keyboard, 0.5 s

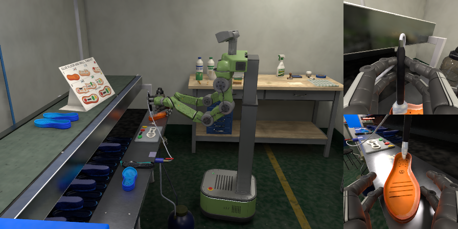R -93 838 2441, -55 35 -76, -81 0 59, 101, tips 18 -57 146, 18 61 147, -18 48 147, -18 -45 147. L -187 687 2348, -72 9 69, 69 -5 72, 9, tips 19 12 145, 18 -13 145, -18 -13 145, -18 14 146. Base. Camera 869, 0 33 94, 100 1 0

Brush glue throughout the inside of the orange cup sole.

R> index 0 1 0 L> d4 x9
